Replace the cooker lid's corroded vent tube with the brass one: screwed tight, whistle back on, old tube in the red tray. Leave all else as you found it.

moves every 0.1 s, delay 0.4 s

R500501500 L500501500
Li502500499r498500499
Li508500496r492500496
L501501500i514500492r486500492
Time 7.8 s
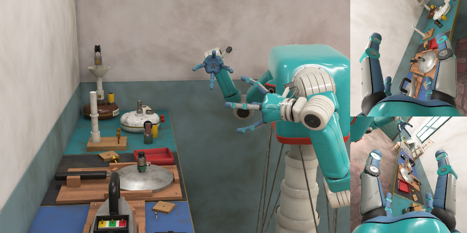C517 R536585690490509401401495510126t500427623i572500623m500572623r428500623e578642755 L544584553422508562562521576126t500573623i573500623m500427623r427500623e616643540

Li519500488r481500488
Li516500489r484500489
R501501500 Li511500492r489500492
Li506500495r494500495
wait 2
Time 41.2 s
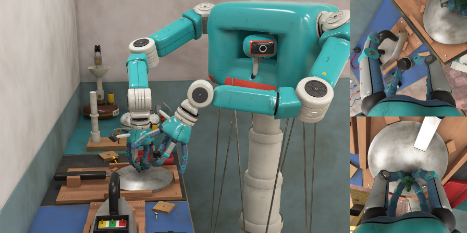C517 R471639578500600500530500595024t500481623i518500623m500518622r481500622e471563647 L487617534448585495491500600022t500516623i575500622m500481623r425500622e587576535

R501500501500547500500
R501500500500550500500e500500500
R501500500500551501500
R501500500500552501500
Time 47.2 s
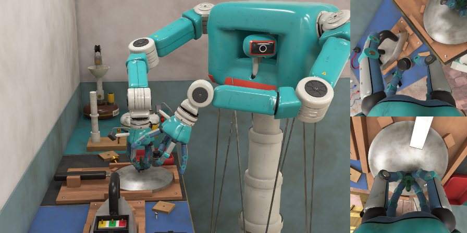C517 R471639578500600500539500592022t500482622i517500622m500517622r482500622e470563647 L487617534448585495491500600022t500516623i575500622m500481623r425500622e587576535

R501500501499543500500t500501500m500500499r500500499 Lt500486493m500519490
R501501501500551500500t500501500e500500500
R501500500500555500500
R501500499500555500500
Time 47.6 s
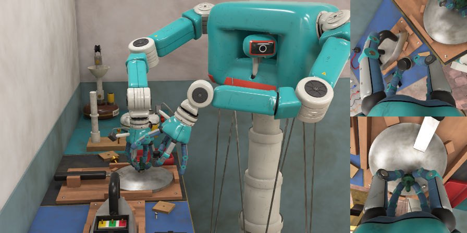C517 R470638578500600500540500592029t500479622i520500622m500521623r478500623e470562647 L487617534448585495491500600022t500516623i575500622m500481623r425500622e587576535

R501501500500556500500r501500500
R501500500500556500500
R501500501500556500500m500498500
R501501501500556501500
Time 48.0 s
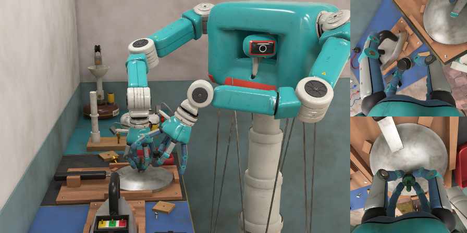C517 R470638578500600500592500539029t500480622i521500622m500522622r478500622e470563648 L487617534448585495491500600022t500516623i575500622m500481623r425500622e587576535

R500501500500555501500m500497499e501502500
R500501500500555500500m500496499
R500501501500556500500
R501501501500556500500
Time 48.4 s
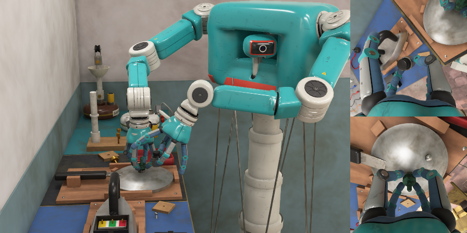C517 R471638578500600500590500457030t500480622i521500622m500522623r479500622e471566648 L487617534448585495491500600022t500516623i575500622m500481623r425500622e587576535

R501500501500555500500m500497499
R500500501500556501500e501503502
R500501501500556501500
R501501501499555500500
